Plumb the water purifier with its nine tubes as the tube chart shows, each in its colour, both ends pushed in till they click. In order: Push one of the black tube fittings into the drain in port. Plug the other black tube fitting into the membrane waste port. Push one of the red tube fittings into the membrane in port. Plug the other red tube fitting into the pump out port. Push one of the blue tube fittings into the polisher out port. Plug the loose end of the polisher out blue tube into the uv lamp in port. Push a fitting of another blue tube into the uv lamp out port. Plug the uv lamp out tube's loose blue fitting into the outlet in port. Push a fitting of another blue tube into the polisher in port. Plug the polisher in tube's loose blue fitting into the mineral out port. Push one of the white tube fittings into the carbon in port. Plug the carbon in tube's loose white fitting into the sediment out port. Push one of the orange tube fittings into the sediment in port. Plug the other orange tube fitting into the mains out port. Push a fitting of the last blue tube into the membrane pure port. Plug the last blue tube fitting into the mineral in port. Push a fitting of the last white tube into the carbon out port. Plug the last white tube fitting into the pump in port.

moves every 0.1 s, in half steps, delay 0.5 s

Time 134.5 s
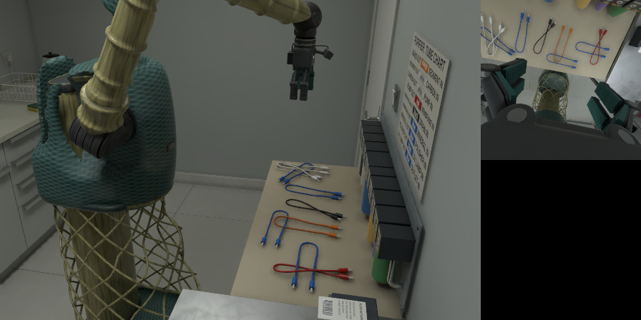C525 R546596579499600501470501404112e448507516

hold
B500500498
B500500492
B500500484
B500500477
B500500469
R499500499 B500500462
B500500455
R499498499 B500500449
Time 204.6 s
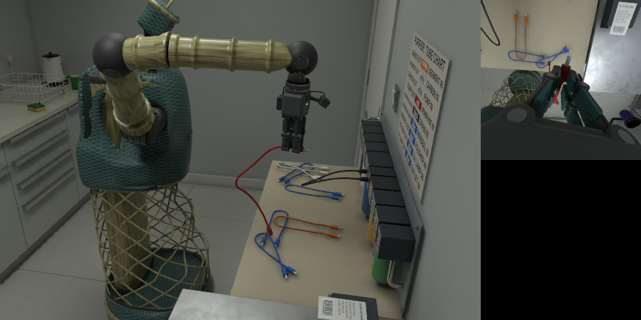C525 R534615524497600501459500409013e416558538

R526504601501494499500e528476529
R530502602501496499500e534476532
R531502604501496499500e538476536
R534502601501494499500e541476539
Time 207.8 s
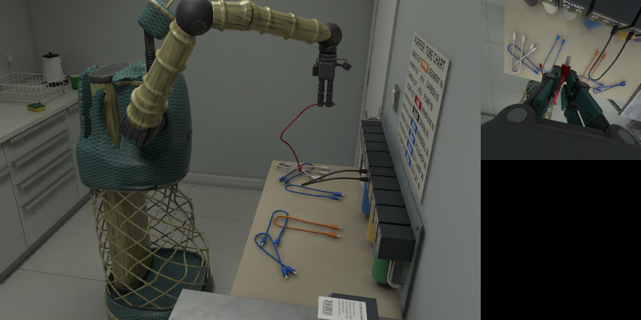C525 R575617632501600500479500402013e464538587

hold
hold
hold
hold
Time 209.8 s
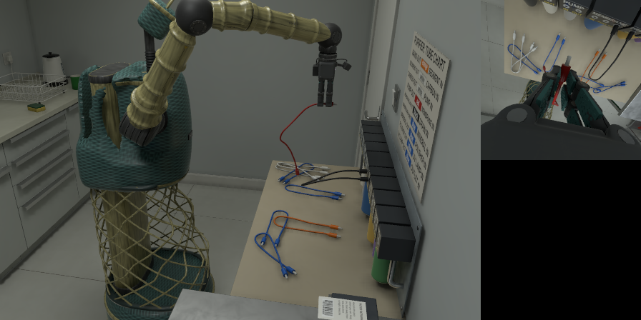C525 R575617632501600500479500402013e464538587

hold
hold
hold
hold
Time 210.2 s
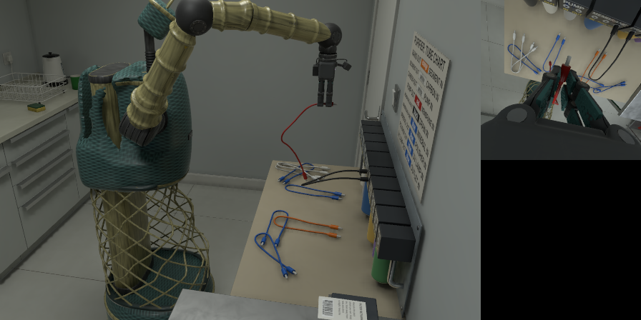C525 R575617632501600500479500402013e464538587

hold
hold
hold
hold
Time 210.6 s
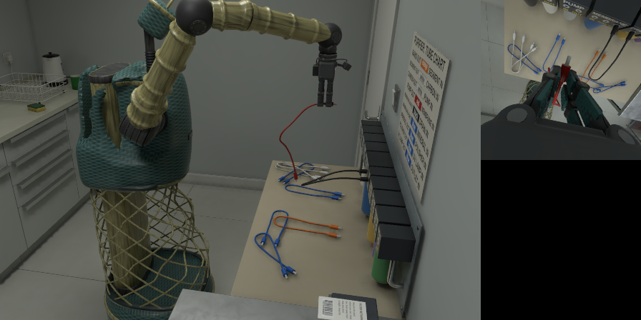C525 R575617632501600500479500402013e464538587

hold
hold
hold
hold
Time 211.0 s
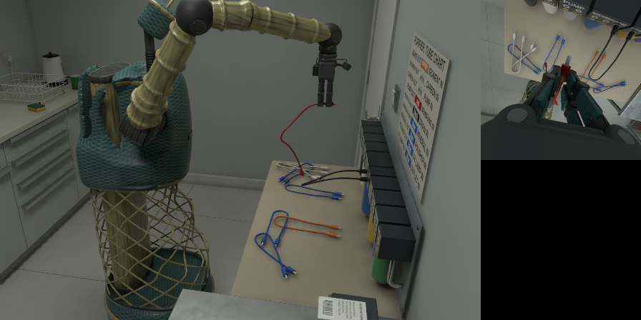C525 R575617632501600500479500402013e464538587

hold
hold
hold
hold
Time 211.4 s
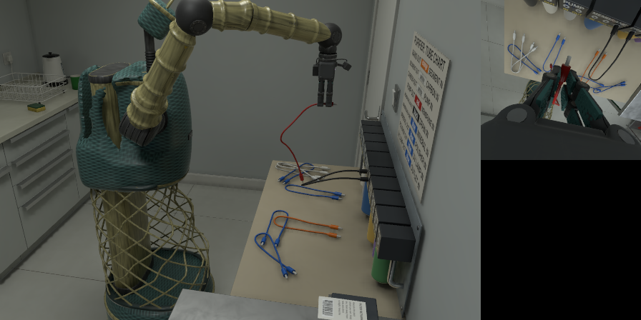C525 R575617632501600500479500402013e464538587

hold
hold
hold
hold
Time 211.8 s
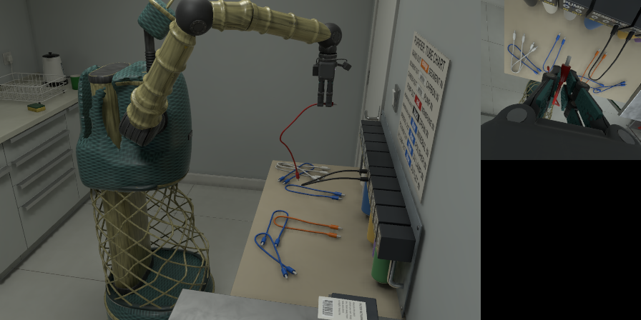C525 R575617632501600500479500402013e464538587

hold
hold
hold
hold
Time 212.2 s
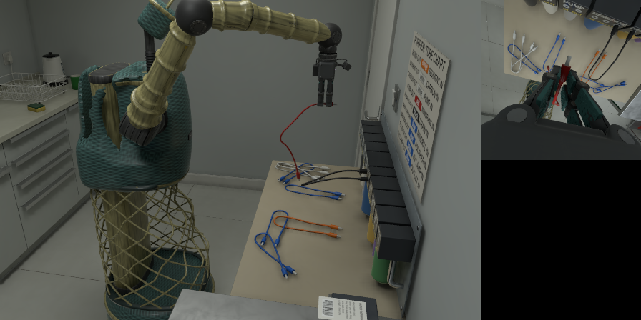C525 R575617632501600500479500402013e464538587

hold
R500522489
R500546480
R500564472
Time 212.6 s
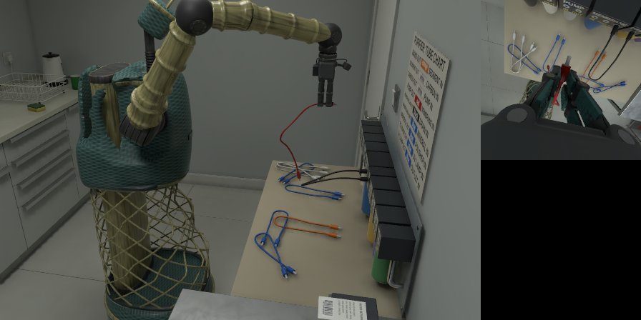C525 R575617632501600500479500402013e464538587

R502570467e510520473
R500572466e513524470
R506570466e514524475
R522564465e526528483
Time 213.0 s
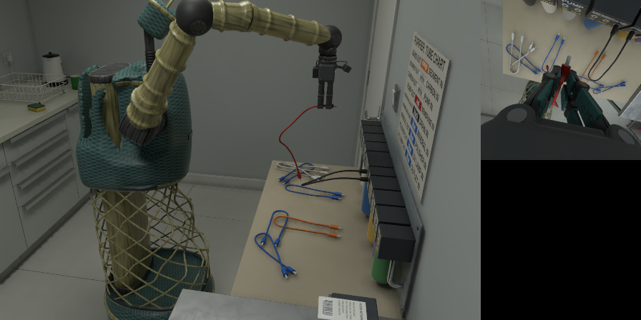C525 R575622629501600500479500402013e464539585

R541556462e538534488
R563544461e550538496
R574536464e557540504
R564536474e549538505
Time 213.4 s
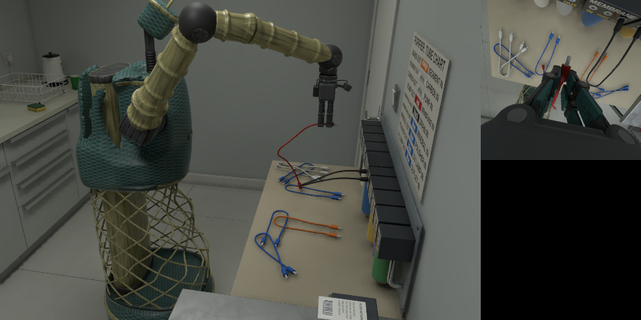C525 R575638622501600500479500402013e468544580

R547542485e541534505
R533548490
R523552495
R517550497
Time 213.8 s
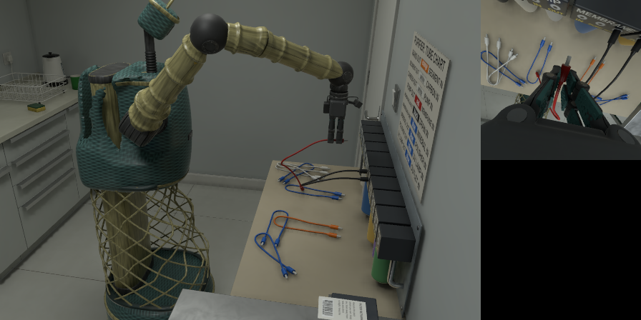C525 R586647614501600500479500402013e475550578

R513540499
R507522499
hold
hold
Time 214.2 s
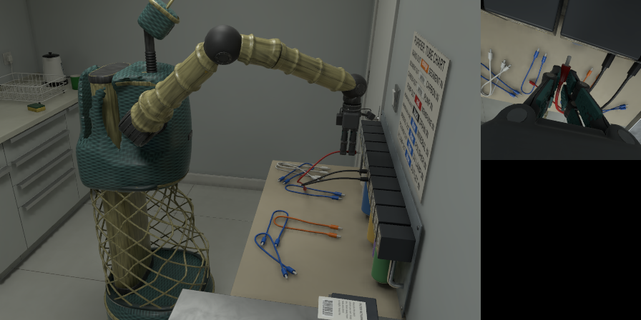C525 R596659611501600500479500402013e487560580

hold
hold
hold
R506498500
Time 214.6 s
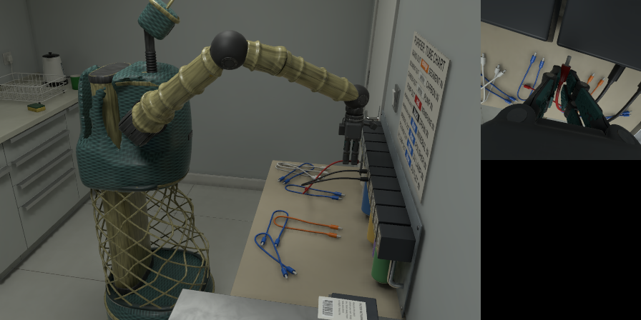C525 R598665610501600500479500402013e489562580

R510498499
R511500497
R511500497
R513498499
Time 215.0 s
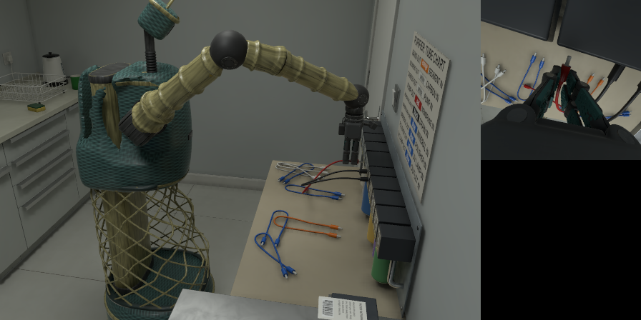C525 R598665610501600500479500402013e489562580

R513500499e507510499
R517500497e510512499
R524500496e514514503
R531500495
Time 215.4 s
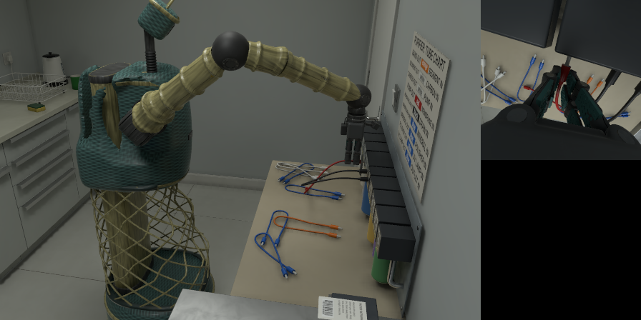C525 R600665610501600500479500402013e491563581

R534500495
R528500495499500496500
hold
R510500499
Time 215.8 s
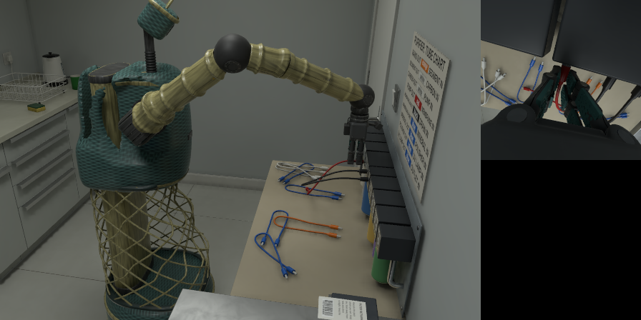C525 R603665609501600500479500402013e492565581

R496500501
R493500501
hold
hold
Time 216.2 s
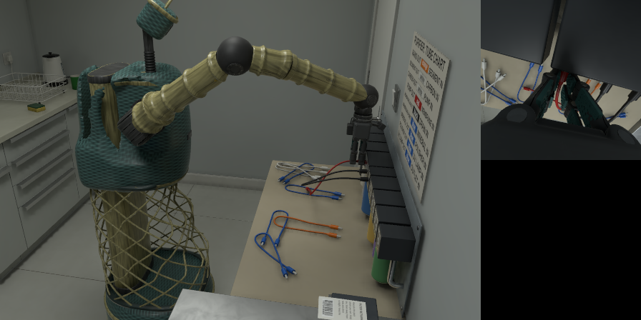C525 R604665609499600500479500402013e495567582

R499498501
hold
hold
hold
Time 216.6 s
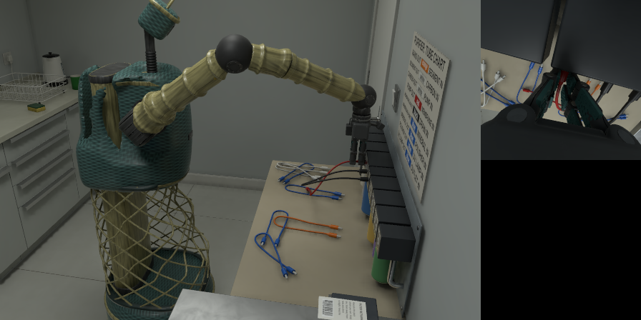C525 R604665609502600500479500402013e493565582

R499498501
hold
hold
hold
